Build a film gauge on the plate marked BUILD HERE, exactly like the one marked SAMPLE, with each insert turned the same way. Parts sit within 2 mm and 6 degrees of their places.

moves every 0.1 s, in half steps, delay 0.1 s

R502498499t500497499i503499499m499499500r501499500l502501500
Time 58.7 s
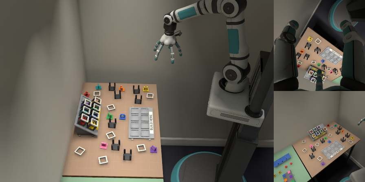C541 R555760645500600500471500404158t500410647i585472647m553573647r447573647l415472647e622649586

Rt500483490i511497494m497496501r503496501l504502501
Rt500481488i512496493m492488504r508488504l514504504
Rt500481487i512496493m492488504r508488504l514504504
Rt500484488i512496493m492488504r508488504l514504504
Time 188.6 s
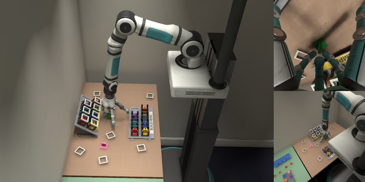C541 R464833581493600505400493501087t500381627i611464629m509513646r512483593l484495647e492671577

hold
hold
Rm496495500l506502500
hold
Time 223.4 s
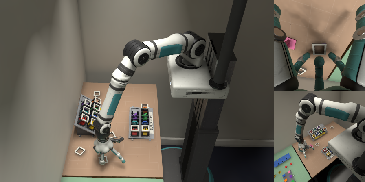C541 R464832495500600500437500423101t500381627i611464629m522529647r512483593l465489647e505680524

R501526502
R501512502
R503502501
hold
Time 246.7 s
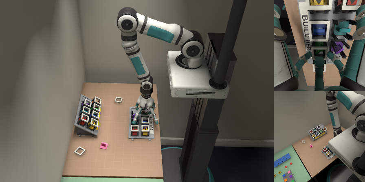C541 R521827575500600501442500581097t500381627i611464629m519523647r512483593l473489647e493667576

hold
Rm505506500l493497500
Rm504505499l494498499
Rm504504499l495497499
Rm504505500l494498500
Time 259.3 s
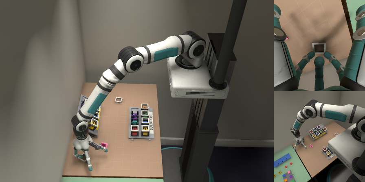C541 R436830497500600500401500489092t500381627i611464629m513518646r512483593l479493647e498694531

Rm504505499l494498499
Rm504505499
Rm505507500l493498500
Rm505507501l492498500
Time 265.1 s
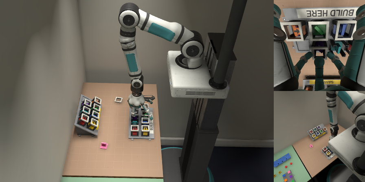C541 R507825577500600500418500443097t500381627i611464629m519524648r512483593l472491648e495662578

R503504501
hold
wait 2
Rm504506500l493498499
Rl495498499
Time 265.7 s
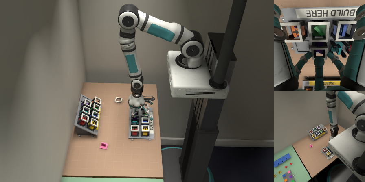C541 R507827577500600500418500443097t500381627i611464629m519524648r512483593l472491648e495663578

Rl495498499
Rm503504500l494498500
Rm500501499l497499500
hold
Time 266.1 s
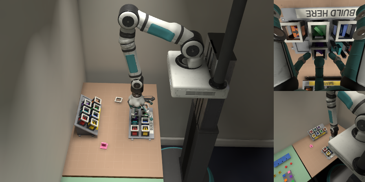C541 R507827577500600500418500443101t500381627i611464629m522529648r512483593l467489647e495663578

hold
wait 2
R501486502
R496472497500502500500l500500499
R469470472500508500500
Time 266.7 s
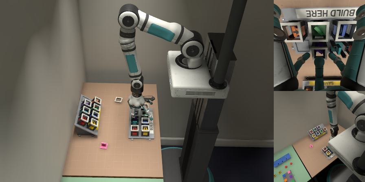C541 R507826577500600500418500443101t500381627i611464629m522529647r512483593l465488647e495662578

R442478446500512500500
R421486429500518500500
R413492422498522501500
R410494421498524501500
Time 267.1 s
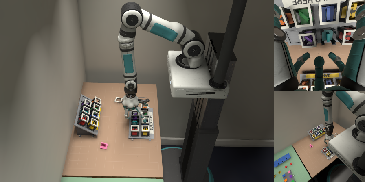C541 R496821566500600501413500451101t500381627i611464629m522529647r512483593l465488646e498656567

R410494421500528500500
R407494420500530500500
R409496419500530500500
R411496418498530501500
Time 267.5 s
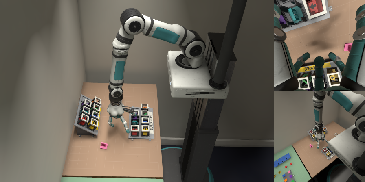C541 R475820548500600501405501470101t500381627i611464629m522529647r512483593l465488646e499658554

R409494419498530501500
R410500421498528501500
R413510422499524503500
R421526429499520503500
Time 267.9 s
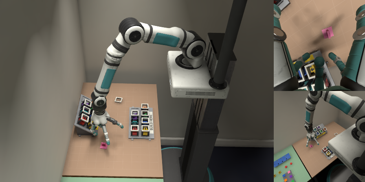C541 R455820529501600500400501492101t500381627i611464629m522529647r512483593l465488646e498666546

R432540439498516501500
R452542458498510501500
R471534476499506503500
R489518490
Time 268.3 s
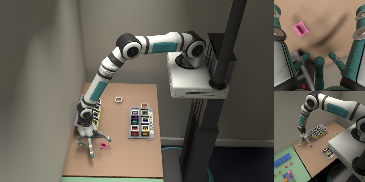C541 R440828515501600501400501504101t500381627i611464629m522529647r512483593l465488646e496683540

hold
hold
hold
R501498502
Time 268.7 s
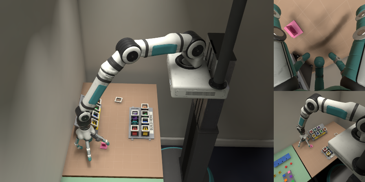C541 R438830514500600500400500505101t500381627i611464629m522529647r512483593l465488646e495687539

R508492507500496500500
R527480520500492500500
R547464535500484500500
R563450550500474500500
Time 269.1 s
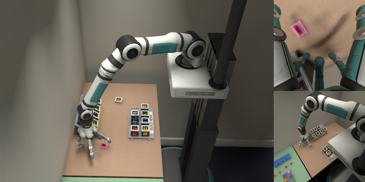C541 R440829516500600500400500502101t500381627i611464629m522529647r512483593l465488646e496683540

R573454563500466500500
R579476574499458498500
R577498581499452498500
R572506583502448499500
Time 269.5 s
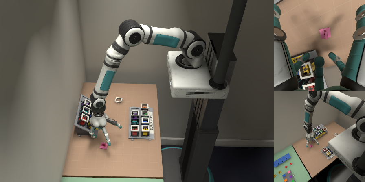C541 R457821531500600500404500472101t500381627i611464629m522529647r512483593l465488646e498667545

R567508586502444499500
R560508587500442500500
R555510589500442500500
R547510591500440500500
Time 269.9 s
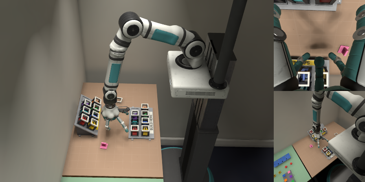C541 R471823550500600500424500435101t500381627i611464629m522529647r512483593l465488646e497662555

R540508591502438499500
R533508595502438499500
R528508597500440500500
R521508601500440500500
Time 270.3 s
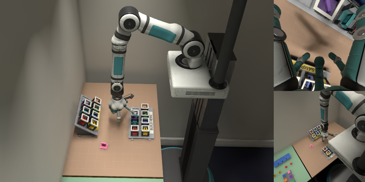C541 R479825570500600500461500408101t500381627i611464629m522529647r512483593l465488646e495662569

R515510603500442500500
R508510607500444500500
R500508608500446500500
R492506612499450498500
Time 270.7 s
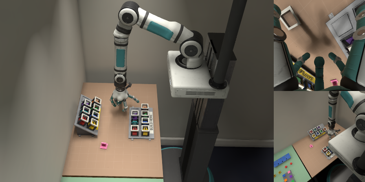C541 R482828593500600501504501400101t500381627i611464629m522529647r512483593l465488646e496664588

R486506608497456499500
R486508602498460501500
R488506583501470502500
R491502557503482501500
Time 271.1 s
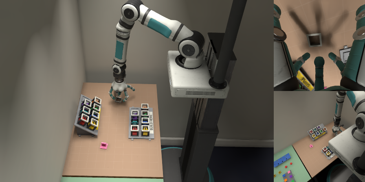C541 R479830614500600499532499405101t500381627i611464629m522529647r512483593l465488646e499667606

R494502534502490499500
hold
R501498502
hold
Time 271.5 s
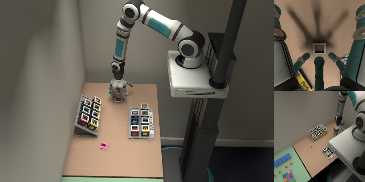C541 R478830622500600500541499409101t500381627i611464629m522529647r512483593l465488646e501669611

hold
hold
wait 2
R503498496
hold
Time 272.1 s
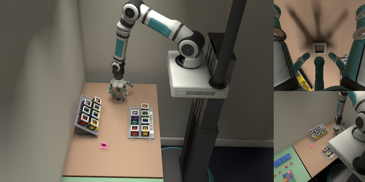C541 R478830622500600500541500409101t500381627i611464629m522529647r512483593l465488646e501669611

hold
hold
R503518501
R503538501500498500500
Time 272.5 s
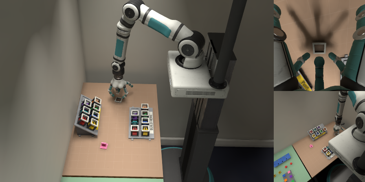C541 R478831622500600500541500409101t500381627i611464629m522529647r512483593l465488646e501669611

R502538499
R500526500
R502512499
hold
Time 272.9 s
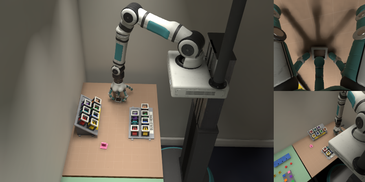C541 R477838622500600500542500409101t500381627i611464629m522529647r512483593l465488646e499676612

R502500499
hold
Rm495494500l506502501
hold
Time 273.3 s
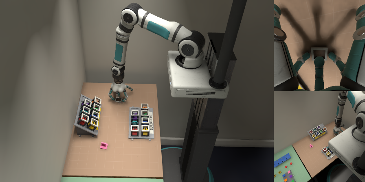C541 R478838622500600500542500409101t500381627i611464629m522529647r512483593l465488646e499677612

Rm495494500l506502501
R503498501m497495499l507502499
Rm496494499l508503499
Rm494492497l509504498
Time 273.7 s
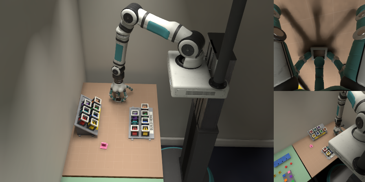C541 R478838622500600500542500409097t500381627i611464629m518524648r512483593l470490648e499677612

R502498499m492492496l509505497
Rm490491495l511506496
Rm489492495l511507495
Rm488493495l511508495
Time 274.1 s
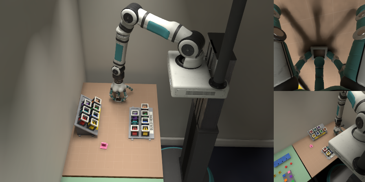C541 R478838622500600500542500409096t500381627i611464629m518523648r512483593l471490648e499676612

hold
hold
R502486499
R505472496
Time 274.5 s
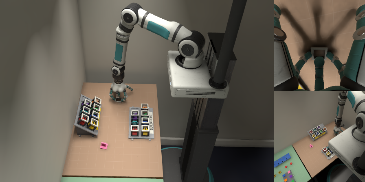C541 R478838622500600500542500409096t500381627i611464629m517524648r512483593l471490648e499676612

R515458471500498500500
R527448443500496500500
R540450415500492500500
R548460396500490500500
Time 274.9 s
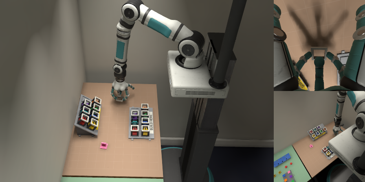C541 R482829613500600500544500410096t500381627i611464629m517524648r512483593l471490648e500668607

R554466389500488500500
R554470389500488500500
R554476389500488500500
R554484389500488500500
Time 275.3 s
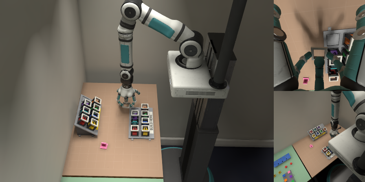C541 R493821589500600500552500414096t500381627i611464629m517524648r512483593l471490648e499658590

R550492395498490501500
R545498406497492499500
R534508431497494499500
R521516459
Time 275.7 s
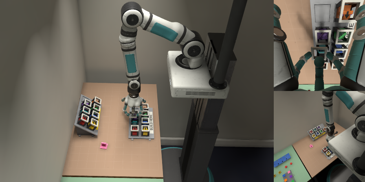C541 R504820566500600501558501418096t500381627i611464629m517524648r512483593l471490648e498656568

R510512484
hold
hold
R503498501500498500500
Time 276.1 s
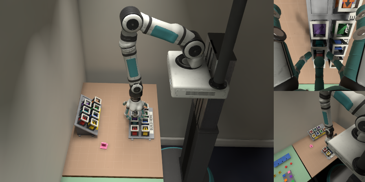C541 R505823563500600500558500419096t500381627i611464629m517524648r512483593l471490648e498658562

hold
hold
hold
hold
R500498504
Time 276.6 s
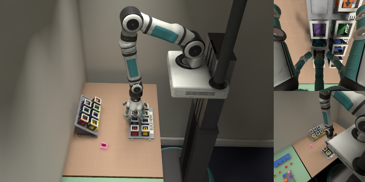C541 R505822562500600500559500419096t500381627i611464629m517524648r512483593l471490648e498658561

hold
R502500504
hold
hold
